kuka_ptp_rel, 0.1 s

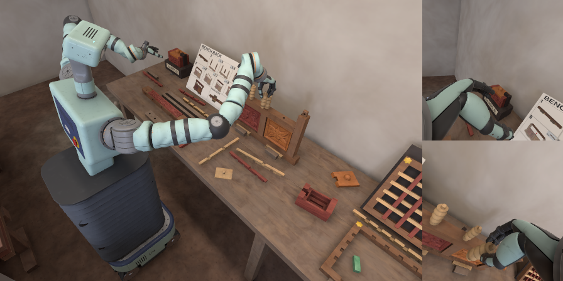R joints 86 59 -44 68 88 -104 72, 676 -348 332, 0 -3 -100, 94 -33 1, 18, tips 12 22 105, 20 54 105, 6 52 106. L joints 124 88 -125 129 52 -85 -152, 562 339 301, 83 -23 -50, -26 -96 0, 70, tips 13 2 104, 20 -80 105, 6 -80 105. Torso joints 214. Base. Camera -108 -886 1001, 45 52 -72, 75 -66 0

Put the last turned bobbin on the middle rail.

R: PTP_REL {A1 0.00, A2 0.13, A3 0.00, A4 0.37, A5 0.12, A6 -0.20, A7 0.29}
R: GRIP(3.3)
L: PTP_REL {A1 0.05, A2 0.25, A3 -0.03, A4 0.18, A5 -0.09, A6 -0.01, A7 -0.04}
L: GRIP(69.7)
SET_base({forward 12.9, left -20.4, turn_left 0.08})
